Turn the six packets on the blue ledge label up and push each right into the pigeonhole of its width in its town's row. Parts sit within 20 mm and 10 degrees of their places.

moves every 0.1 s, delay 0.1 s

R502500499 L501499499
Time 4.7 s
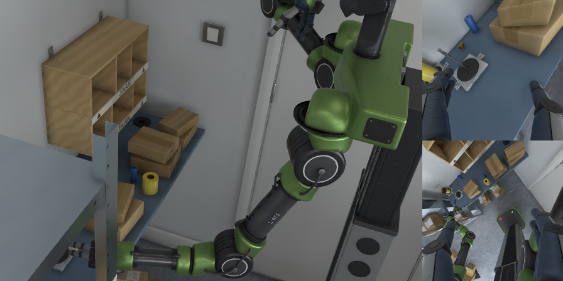C535 R569658617462593503570526566126t500425646i512574647m488574647e571661688 L442815533450561561586543528126t500575645i512426647m488426647e542768499

Rt500498499i500503499m500503499
Rt500490495i500510495m500510495
Rt500480488i500520488m500520488
Rt500476483i500524484m500524484
Rt500481486i500520486m500520486
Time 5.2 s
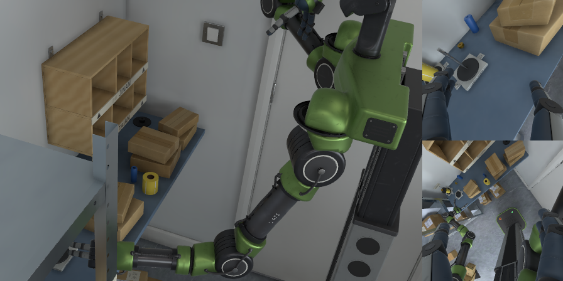C535 R569658616463593503570526566126t500407635i512591637m488591637e571661688 L442815533450562561586543528126t500575645i512426647m488426647e542768499

hold
hold
hold
R501499500t500501500i500499500m500499500 L501499501t500499500i500501500m500501500
R500499501498500499500t500510507i500490506m500490506 L506495504501497499500t500491500i500509500m500509500
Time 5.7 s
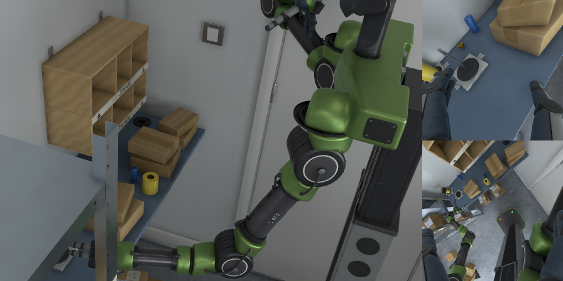C535 R569658616463593503570526566126t500397627i512602629m488602629e571661688 L442815533450562561586543528126t500575645i512426647m488426647e542768499

R498500502495499498500t500513509i500487509m500487509 L512491510502494498500t500488500i500512500m500512500
R495501504490498496500t500512508i500487508m500487508 L521483518504489496500t500489500i500511500m500511500
R492502506486497495500t500510507i500489507m500489507 L529476526505485494500t500489500i500511500m500511500
R490503508481497493500 L535470532507482493500t500489500i500511500m500511500
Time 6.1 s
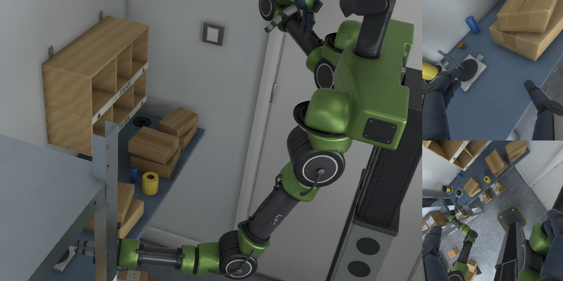C535 R568658617465594496570529565126t500410636i512589637m488589637e569669688 L446812536447562558585539536107t500563646i512439647m488439647e550771501

R488504510479496492500t500505503i500495503m500495503 L538467537508481493500t500492500i500506500m500506500
R486504510477496491500 L540465539509480493500t500492500i500506500m500506500
R485504510477496491500t500511505i500492504m500492504 L540464540510479493500t500498500i500502500m500502500
R485505509477496491500t500502502i500499501m500499501 L541463541512479494500t500493500i500505500m500505500
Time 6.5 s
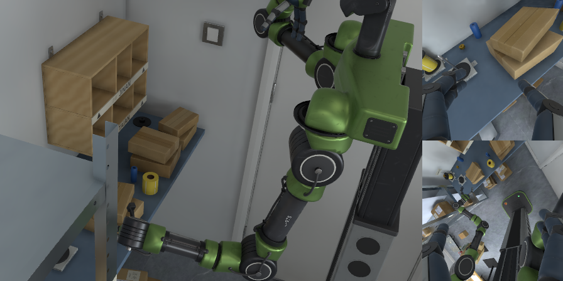C535 R564659620474592472571538560126t500416640i512583641m488583641e567688688 L458802548440563550577529557087t500552646i512448647m488448647e566775503

R485507508477496492500t500510504i500493503m500493503 L541462542513479494500t500481499i500515500m500515500
R484509507476496492500t500496498i500503499m500503499 L542462541513479495500t500496500i500503500m500503500
R484511507476496492500 L541462541513479495500t500505500i500498500m500498500
R483513507476496491500 L540463539514480495500
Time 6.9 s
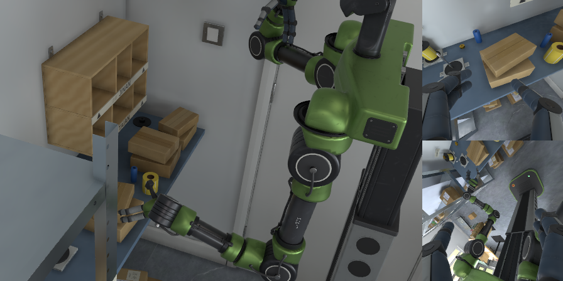C535 R559662623484583447572547552126t500421642i512579643m488579643e567707684 L472789561433561542562516577069t500542646i512456647m488456647e580776501

R483514507477496492500 L538464538515481496500
R483514506477496492500 L537466535515482496500
R483515505477496492500 L535468532514483496500
R484516504476496492500 L533469529514484496500
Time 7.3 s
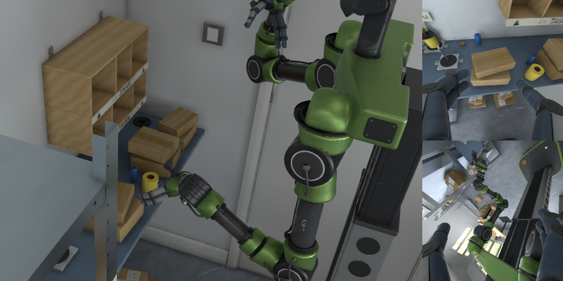C535 R553666625494567426574553542126t500417640i512582642m488582642e568726676 L484778573428559535544500590082t500550646i512451647m488451647e587775496

R484517503476496492500 L531471527514485497500
R484517502476496492500 L529473524513486497500
R485518501476496492500 L528475522513487497500
R485519500476496492500 L527476520512488497500
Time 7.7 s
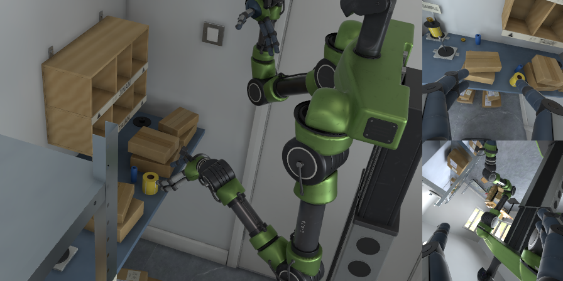C535 R548671627503544410577556530126t500417640i512582642m488582642e571742665 L494769582424558530527485595082t500550646i512451647m488451647e587775493

R485520499476497492500 L526478518512488497500
R486520498477497491500 L525478516513489497500
R487520497477497491500 L525479515513489497500
R487519496476498492500 L525479514513489497500
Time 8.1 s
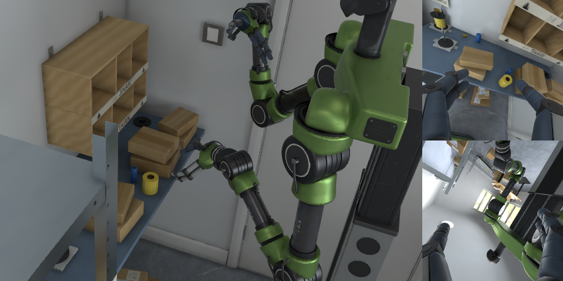C535 R543677627509517402581556518126t500417640i512582642m488582642e577755652 L502762588423557527513472595082t500550646i512451647m488451647e585775492

R487519496476498492500 L524479512513489497500
R488520496476498492500 L520482509511491497500
R489520496476498491500 L516486507509493498500
R489519496476499491500
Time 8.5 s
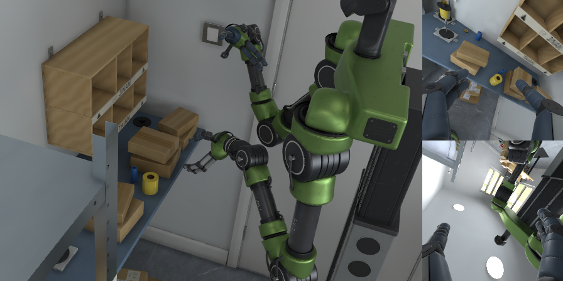C535 R539682626512489401585552505126t500417640i512582642m488582642e584765639 L509756592422557526501459591082t500550646i512451647m488451647e582775493

R490519496476499491500 L506496501503498499500
R490518496476500491500
R491518497476500491500
R492518497476500491500
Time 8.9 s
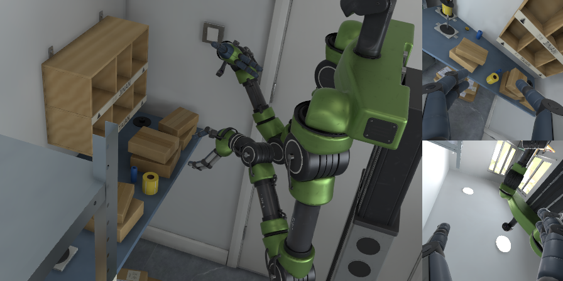C535 R535688626511461409590543492126t500417640i512582642m488582642e594771626 L511754592422557526498456590082t500550646i512451647m488451647e582775493

R492518498477500490500
R492517499477500490500
R493516501477501490500 L500499499
R493516502476501490500
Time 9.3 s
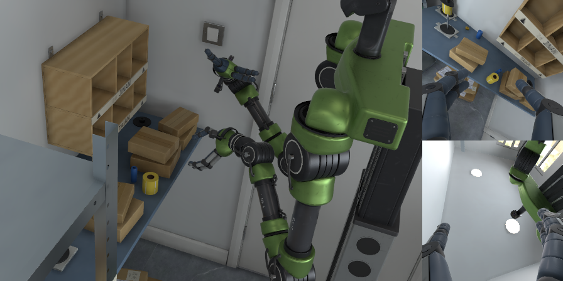C535 R532693626506437422594530482126t500417640i512582642m488582642e604775615 L511754592422557526498456590082t500550646i512451647m488451647e582775493

R493516503476501490500
R493517505476501489500
R493517506477502489500
R494517508477502489500
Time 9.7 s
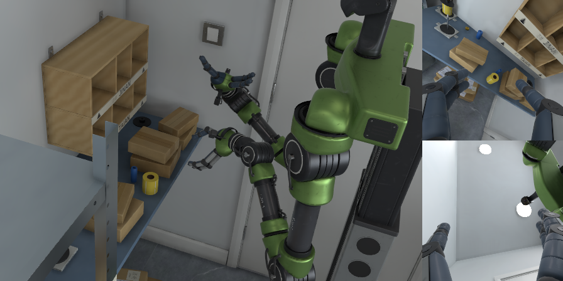C535 R529698628497418443596514475126t500417640i512582642m488582642e614776606 L511754592422557526498456590082t500550646i512451647m488451647e582775494

R494517509477502489500
R494517511477502489500
R493517512477502489500
R493518513477501489500
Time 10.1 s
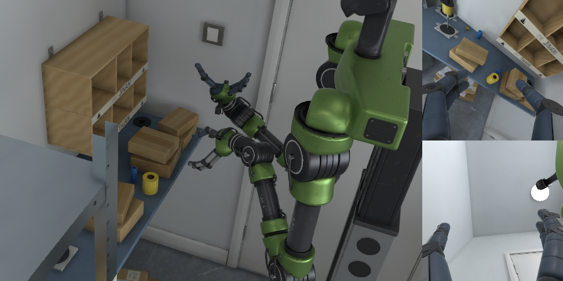C535 R526703632486407466596496472126t500417640i512582642m488582642e623775600 L511754592422557526498456590082t500550646i512451647m488451647e582775494

R493519514477501488500
R493520515477501488500
R492521515477501488500
R492522516477501488500
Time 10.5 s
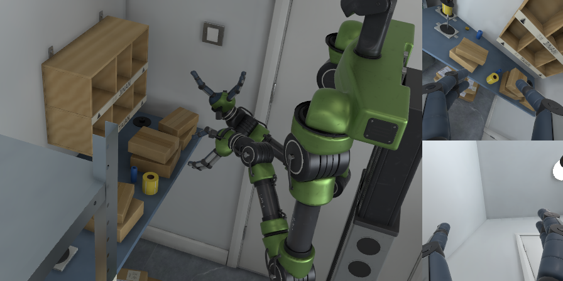C535 R523710638474404491594477474126t500417640i512582642m488582642e630774597 L511754592422557526498456590082t500550646i512451647m488451647e582775494

R492523516477501489500
R491524517477501488500
R490525516477501488500
R490526515477500488500
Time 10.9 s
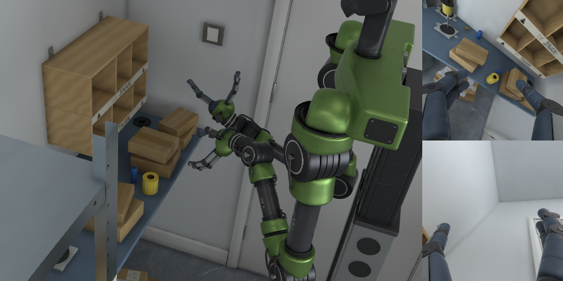C535 R520718644462409517590459482126t500417640i512582642m488582642e636773597 L511754592422557526498456590082t500550646i512451647m488451647e582775494

R490527514477500489500
R489529513477499489500
R489530512477499489500
R488531510477499488500
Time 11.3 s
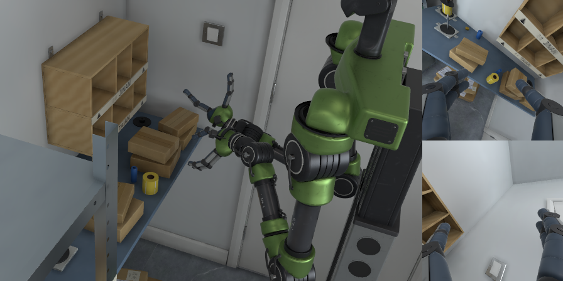C535 R516727650452422539584446495126t500417640i512582642m488582642e638772597 L511754592422557526498456590082t500550646i512451647m488451647e582775494

R488531508476499488500
R488532506476499488500
R487532504477498489500
R487533502477497489500
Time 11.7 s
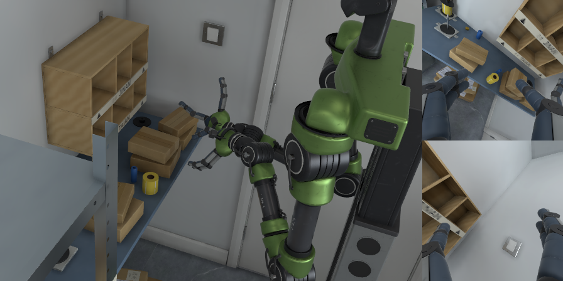C535 R512738653442441557576437512126t500417640i512582642m488582642e639772599 L511754592422557526498456590082t500550646i512451647m488451647e582775494

R486533499477497489500
R486533497477497488500
R486533494477496488500
R485533492477496488500
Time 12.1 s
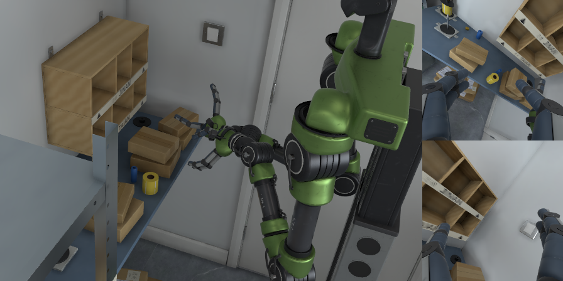C535 R507750654435465567568434532126t500417640i512582642m488582642e637772600 L511754592422557526498456590082t500550646i512451647m488451647e582775494

R485532490477496489500
R485531488477496489500
R485531486477495489500
R485529483477495488500
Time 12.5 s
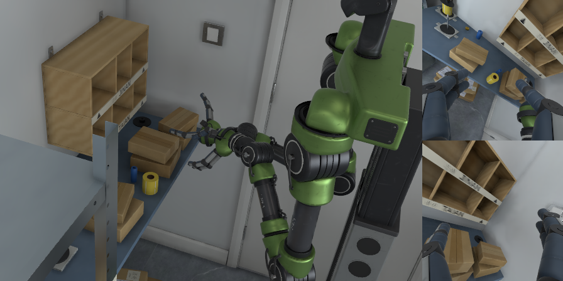C535 R501761651429491570559438552126t500417640i512582642m488582642e633774602 L511754592422557526498456590082t500550646i512451647m488451647e582775494

R485528482477494488500
R486526480478494488500
R487524480479494489500
R491516485485496492500
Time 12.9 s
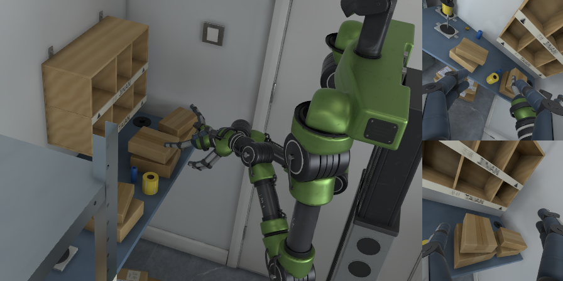C535 R496771645425518564548447570126t500417640i512582642m488582642e626775603 L511754592422557526498456590082t500550646i512451647m488451647e582775494

hold
hold
hold
hold
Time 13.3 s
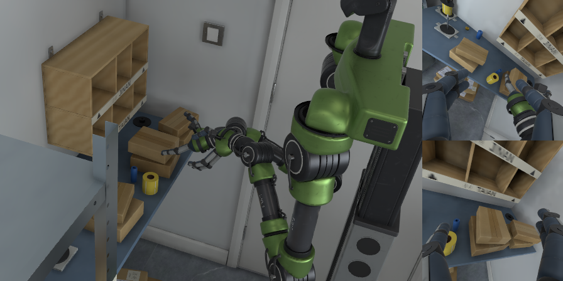C535 R494775642425528560543452577126t500417640i512582642m488582642e624775604 L511754592422557526498456590082t500550646i512451647m488451647e582775494

hold
hold
hold
L502500499
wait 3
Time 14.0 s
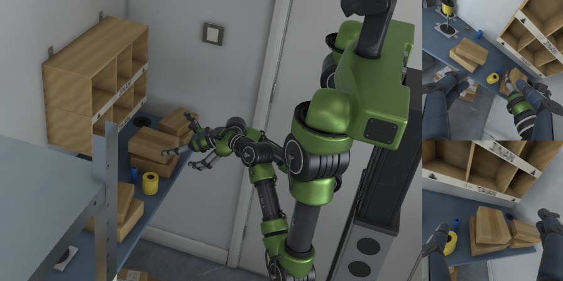C535 R494775642425528560543452577126t500417640i512582642m488582642e624775604 L511754592422557526498456590082t500550646i512451647m488451647e582775493

hold
R496505492493498496500
R492512485486496492500
R488515480481494489500
R486516478479494488500
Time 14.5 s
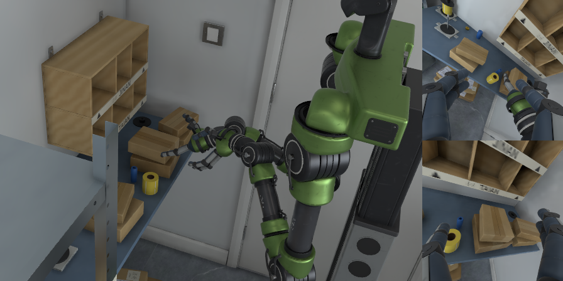C535 R492777639425537555539457582126t500417640i512582642m488582642e620775605 L511754592422557526498456590082t500550646i512451647m488451647e582775493

R486513478478494488500
R487511479478494487500
R488508481478493487500
R488505484479493487500
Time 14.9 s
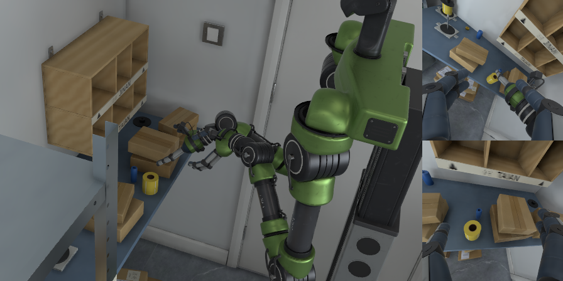C535 R487783632428558538529475592126t500417640i512582642m488582642e609776607 L511754592422557526498456590082t500550646i512451647m488451647e582775493

R488503487480494488500
R490501490482495488500
R492500493486496490500
R495499495490497493500
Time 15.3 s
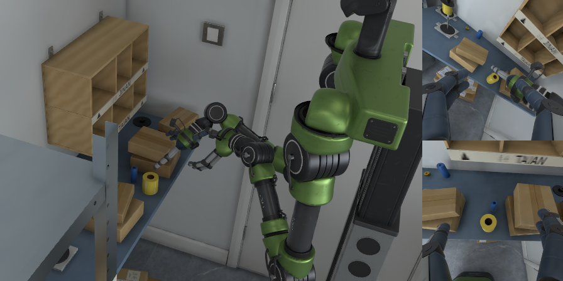C535 R483784628435574519520493598126t500417640i512582642m488582642e598774611 L511754592422557526498456590082t500550646i512451647m488451647e582775493

R498498497494498496500
hold
hold
hold
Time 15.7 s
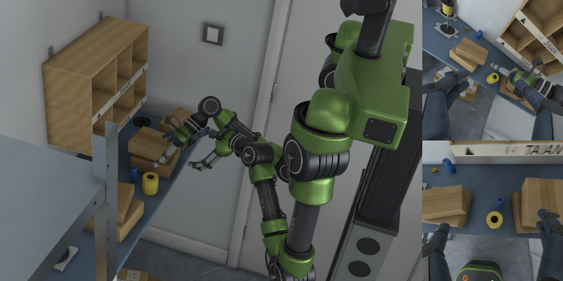C535 R482784627438578512518499598126t500417640i512582642m488582642e596774612 L511754592422557526498456590082t500550646i512451647m488451647e582775493

hold
R500500499 B503499497
B513496489
B527491478
